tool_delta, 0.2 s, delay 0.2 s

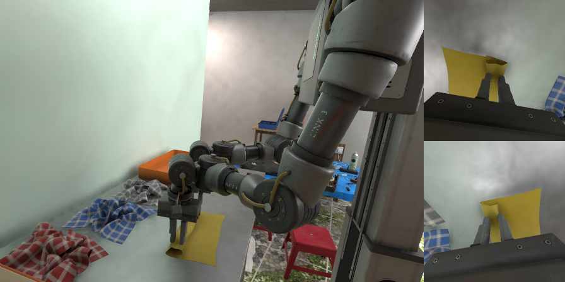R -28 417 755, -1 100 0, 98 1 -20, 19. L -64 418 574, 0 100 0, -98 0 20, 17. Base. Camera 452, 2 21 98, 100 -8 0

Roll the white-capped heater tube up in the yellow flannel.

R501501505499500500497 L501500503500500500497 B500500500
